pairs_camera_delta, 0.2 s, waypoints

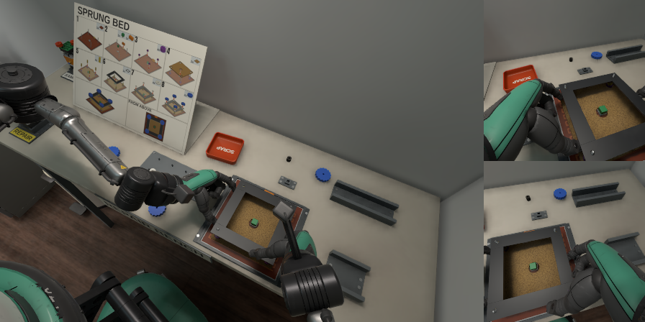R 64 180 549, -53 25 81, 80 -19 58, 54, tips 15 -1 125, 15 94 125, 6 43 74, -10 40 66, -22 39 60. L -41 104 610, 48 67 56, -44 74 -51, 54, tips 15 0 124, 15 -94 125, 6 -43 74, -10 -40 66, -21 -39 60. Base. Camera 603, 4 -56 -83

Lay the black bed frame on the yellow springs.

R: position x=-1 y=+3 z=+4 rotation rx=+0.1 ry=+0.0 rz=-0.1 grip=+1 thumb thumb_x=+0 thumb_y=-2 thumb_z=+0 index index_x=+0 index_y=+1 index_z=+0 middle middle_x=+0 middle_y=+0 middle_z=+0 ring ring_x=+0 ring_y=+0 ring_z=+0 little little_x=+0 little_y=+0 little_z=-1 | L: position x=+0 y=+3 z=+5 rotation rx=+0.0 ry=-0.1 rz=+0.0 grip=+1 thumb thumb_x=+2 thumb_y=+1 thumb_z=+1 index index_x=+1 index_y=-1 index_z=+1 middle middle_x=+0 middle_y=+0 middle_z=-1 ring ring_x=+0 ring_y=+0 ring_z=+0 little little_x=+0 little_y=+0 little_z=+0 | base forward=+0 left=+0 turn_left=+0.0
